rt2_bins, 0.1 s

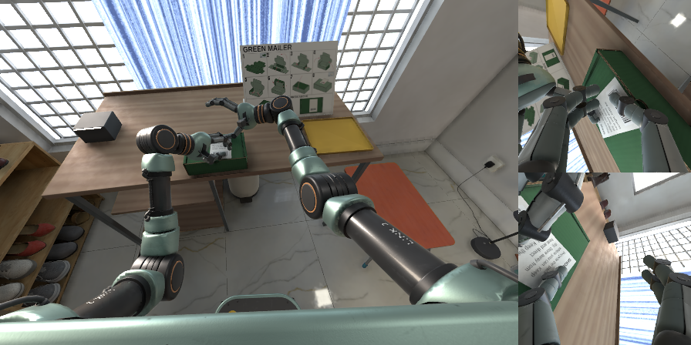R 692 126 916, 18 95 -27, 30 21 93, 109, tips 0 -63 146, 12 62 147, -12 62 147. L 594 101 867, 51 -55 -67, -44 50 -75, 13, tips 0 16 145, 12 -15 146, -12 -15 146. Base. Head -2 52. Camera 123 -3 1337, 62 -2 -79, -3 -100 0

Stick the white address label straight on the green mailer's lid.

0 128 129 130 128 128 128 1 128 128 128 128 128 128 128 128 128 128 126 126 128 128 128 205 128 128 128 128 128 128 128 128 128 128 128 128 128 128
